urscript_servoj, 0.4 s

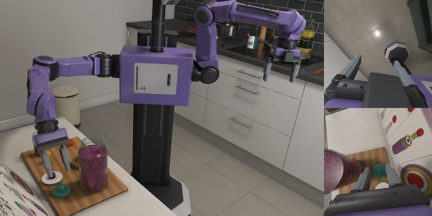R joints 103 49 75 72 90 67 -35, 687 -288 97, 42 31 -85, 58 -81 0, 44. L joints 167 -14 -56 99 51 -104 -24, 344 476 314, 0 0 -100, 0 -100 0, 94. Torso joints 628. Base. Camera 1463 -9 687, -91 3 -42, 1 100 6
servoj([1.8008, 0.8592, 1.3035, 1.2589, 1.5742, 1.1719, -0.6136]) # right
rq_move(136) # right
servoj([2.9175, -0.2409, -0.9764, 1.7203, 0.8872, -1.8081, -0.4192]) # left
rq_move(0) # left
set_torso([0.628])
set_base([0.000, 0.000, 0.0000])

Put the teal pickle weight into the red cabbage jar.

servoj([1.7364, 0.8548, 1.3147, 1.2431, 1.6104, 1.1116, -0.6693]) # right
set_base([0.000, 0.000, 0.0005])
